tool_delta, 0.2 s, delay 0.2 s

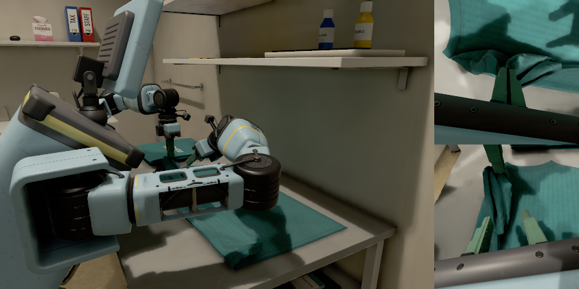R -76 332 987, -57 63 52, 67 0 74, 46. L -174 341 1076, 4 100 -4, 50 -6 -87, 2. Base. Camera 1236, 0 27 96, 100 0 0

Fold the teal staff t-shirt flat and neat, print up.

R515494532488502509500 L500498500482500500498
